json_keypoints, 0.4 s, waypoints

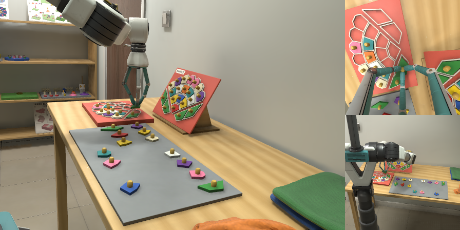R 600 -106 842, 0 0 -100, 53 -85 0, 8, tips 0 -10 199, 10 6 199, -8 5 199. Base. Camera -68 -1098 1125, 63 73 -26, 76 -64 6
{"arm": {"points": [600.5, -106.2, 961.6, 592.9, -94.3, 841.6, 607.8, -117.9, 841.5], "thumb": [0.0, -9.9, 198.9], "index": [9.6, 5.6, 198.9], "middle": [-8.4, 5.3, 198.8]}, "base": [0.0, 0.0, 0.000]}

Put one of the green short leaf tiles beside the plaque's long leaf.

{"arm": {"points": [599.3, -107.9, 955.6, 593.9, -99.1, 835.6, 604.3, -116.2, 835.5], "thumb": [0.0, -0.1, 195.7], "index": [-2.7, -2.9, 193.9], "middle": [4.1, -2.0, 193.7]}, "base": [0.4, 0.3, 0.000]}
